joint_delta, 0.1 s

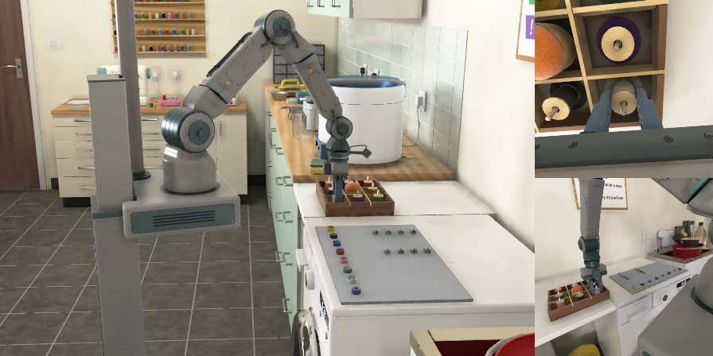R joints -20 43 -14 111 20 29 7, 529 78 47, 0 0 -100, -24 -97 0, 30. Torso joints 605. Base. Camera -199 -1643 624, 27 93 -27, 96 -28 0

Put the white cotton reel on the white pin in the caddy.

R500502501500501498500510 B500500500
